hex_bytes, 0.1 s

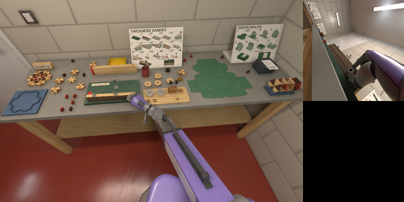R -148 736 581, -57 40 72, -61 -79 -5, 0, tips 16 37 120, 18 62 122, 7 34 83, -8 30 75, -17 31 66. Base. Camera 780, 0 80 60, 100 0 0

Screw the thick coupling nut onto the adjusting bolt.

8087FD7F0800800800FFF7F27BB8247F283881D8007F67F48008008007FB7EF7EF800800800
